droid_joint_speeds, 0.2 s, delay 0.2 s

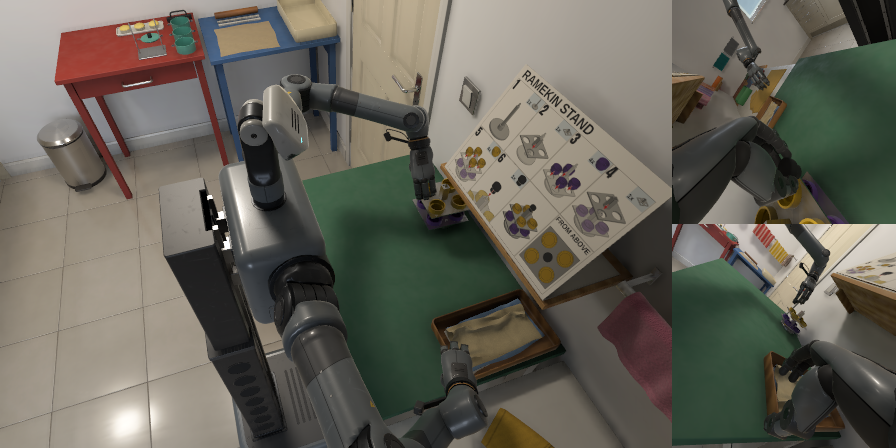R joints -25 107 -29 122 11 24 34, 377 -293 96, 21 18 -96, 39 89 25, 58, tips 17 10 124, 27 84 125, 6 84 124, -16 84 121. L joints 46 77 -48 107 116 -64 -78, 528 225 172, 20 -5 -98, 25 97 0, 24, tips 17 -27 123, 25 -69 125, 6 -68 125, -14 -62 121. Torso joints 720. Base. Camera 5 -607 1148, 18 62 -77, 95 -30 -1

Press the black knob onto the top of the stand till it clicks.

[0.01, -0.01, -0.01, 0.00, -0.02, 0.00, 0.02, 0.40, 0.000, 0.000, 0.000, 0.000, 0.000, 0.000, 0.000, 0.000, 0.000, 0.000, 0.000, 0.000, 0.12, -0.07, -0.02, -0.15, -0.17, 0.11, 0.43, 0.90, 0.003, -0.012, -0.001, 0.000, 0.005, -0.002, 0.000, 0.000, 0.000, 0.000, 0.000, 0.000, 0.000, 0.000, 0.000, 0.00]
